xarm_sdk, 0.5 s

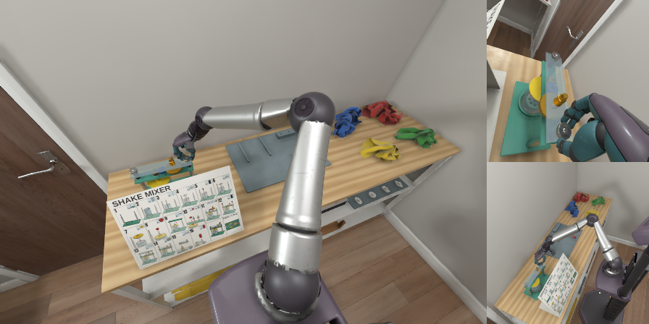R 619 133 225, 1 -1 -100, 57 82 0, 23, tips 15 29 124, 24 67 126, 6 66 126, -10 40 66, -21 39 59. Base. Camera 17 124 833, 61 -24 -75, -37 -93 0
arm.set_servo_cartesian([618.8, 133.4, 224.6, -179.8, 0.7, 145.1])
arm.set_gripper_position(203)
arm.move_thumb(15.3, 28.8, 124.3)
arm.move_index(24.1, 67.2, 125.6)
arm.move_middle(6.3, 66.1, 125.8)
arm.move_ring(-9.8, 40.0, 65.8)
arm.move_little(-21.0, 39.5, 59.2)
base.move(0.0, 0.0, 0.0)

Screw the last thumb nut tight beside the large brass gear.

arm.set_servo_cartesian([618.2, 133.1, 226.3, -179.8, 0.2, 115.7])
arm.set_gripper_position(27)
arm.move_thumb(17.9, 54.9, 114.4)
arm.move_index(21.9, 52.0, 120.7)
arm.move_middle(5.3, 52.1, 119.9)
arm.move_ring(-9.8, 40.0, 62.8)
arm.move_little(-21.0, 39.5, 56.2)
base.move(0.0, 0.1, 0.0)
